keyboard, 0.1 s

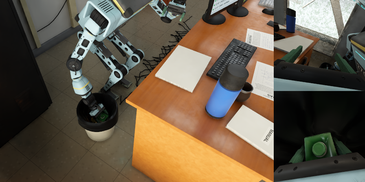R -174 1384 911, 54 76 -35, -53 -2 -85, 86. L 263 689 1258, -37 7 -93, -93 -7 36, 110. Camera 1573, 4 75 66, 100 -5 0

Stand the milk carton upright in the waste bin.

R> r7
